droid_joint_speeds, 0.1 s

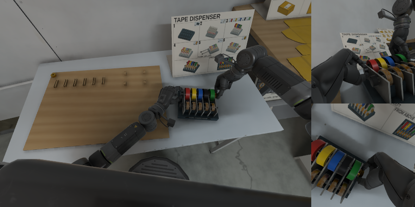R joints 60 42 -64 80 70 -83 35, 482 -239 63, -57 11 -82, 82 4 -57, 10, tips 15 29 124, 16 64 125, 6 44 63, -10 43 56, -22 42 51. L joints 7 10 -41 94 -68 -11 107, 468 -65 62, 54 -64 -54, -73 -3 -68, 7, tips 15 -32 124, 15 -63 125, 7 -45 63, -10 -42 56, -22 -42 51. Torso joints 297. Base. Head 7 58. Camera 78 7 621, 50 7 -87, 12 -99 -1

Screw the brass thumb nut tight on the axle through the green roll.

[0.01, 0.01, 0.01, 0.02, -0.01, 0.02, 0.00, 1.00, 0.004, -0.049, 0.017, -0.004, 0.036, 0.012, 0.000, 0.000, 0.000, 0.000, 0.000, 0.000, 0.000, 0.000, 0.000, 0.09, 0.13, -0.16, 0.07, 0.28, -0.18, -0.09, 1.00, -0.002, 0.041, 0.014, -0.006, -0.042, 0.018, 0.000, 0.000, 0.000, 0.000, 0.000, 0.000, 0.000, 0.000, 0.000, 0.000, 0.000, 0.000, 0.00, 0.00, 0.00]
